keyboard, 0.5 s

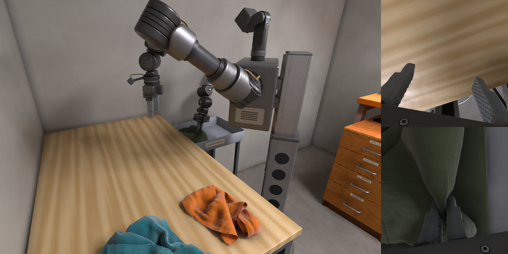R 58 619 1391, -22 97 -13, 83 25 51, 7. L -159 297 875, 0 100 0, 11 0 99, 80. Base. Camera 1320, 0 39 92, 100 0 0

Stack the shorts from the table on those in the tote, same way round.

R> d6 f11 w4 k1 j2 x2
